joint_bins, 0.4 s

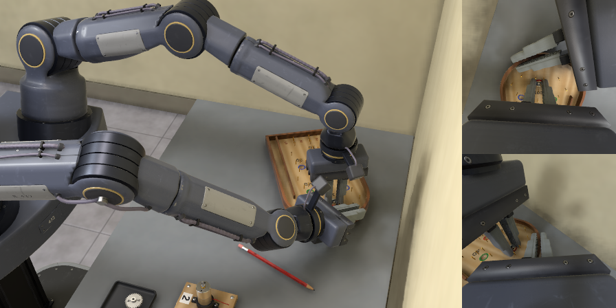R joints -12 85 0 50 97 26 42, 734 133 41, 57 73 -38, 80 -59 5, 7. L joints -7 75 -15 36 -3 68 119, 685 160 34, 2 -4 -100, -90 -43 0, 13. Torso joints 541. Camera 787 -671 893, -27 70 -66, 95 32 -4

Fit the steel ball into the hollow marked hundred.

128 128 128 128 128 128 128 0 128 128 128 128 128 129 128 55 128
